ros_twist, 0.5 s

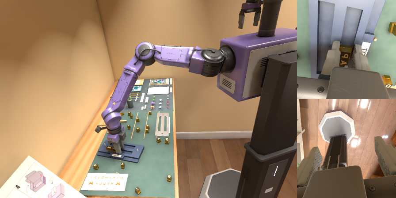R 376 -196 498, 0 0 -100, 0 -100 0, 94. L 129 710 48, 0 0 -100, -84 55 0, 24. Base. Camera -594 673 729, 85 -18 -50, -26 -96 -11

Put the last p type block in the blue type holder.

right_twist: {linear: {x: 0.000, y: 0.000, z: 0.000}, angular: {x: 0.00, y: 0.00, z: 0.00}}
right_gripper: {position: 0.094}
left_twist: {linear: {x: 0.005, y: -0.072, z: 0.046}, angular: {x: 0.00, y: 0.00, z: -0.26}}
left_gripper: {position: 0.028}
cmd_vel: {linear: {x: 0.000, y: 0.000}, angular: {z: 0.000}}
